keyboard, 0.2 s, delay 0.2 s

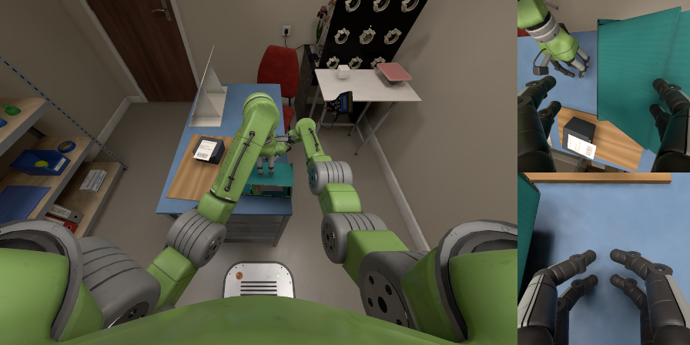R 28 700 551, -67 74 4, 6 0 100, 16, tips 18 -16 147, 18 16 147, -18 16 146, -18 -16 147. L 31 500 395, 11 95 29, -6 29 -95, 119, tips 18 68 146, 18 -67 146, -18 -66 147, -18 71 145. Base. Head 0 57. Camera 1567, 0 84 54, 100 0 0

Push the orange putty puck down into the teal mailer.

R> r1 s2 L> r2 s1 x1 ring 0 -1 0
